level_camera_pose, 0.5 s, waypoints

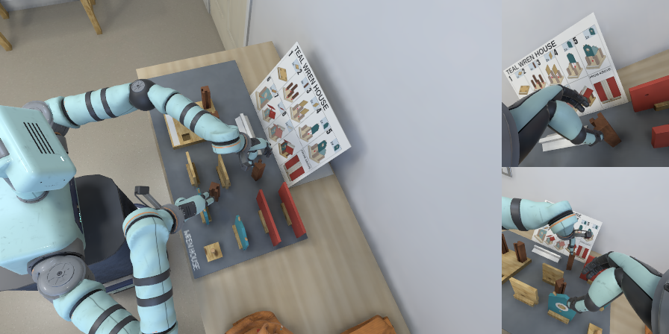R -84 767 220, -12 89 44, 97 0 26, 48, tips 13 9 104, 18 70 105, 4 70 105. L 107 888 390, 17 96 -20, -76 0 -65, 48, tips 12 -9 105, 18 -70 105, 3 -70 105. Base. Camera 1044, 8 92 38, 100 -9 0
R479692305488589544597500526048t500500500i500500500m500500500 L527722348517596480424500435048t500500500i500500500m500500500 B500500500

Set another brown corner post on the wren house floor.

R479692305488589544597501525048m500499500 L527726347517596480424500435043t500496500i500503500m500502500 B499501500
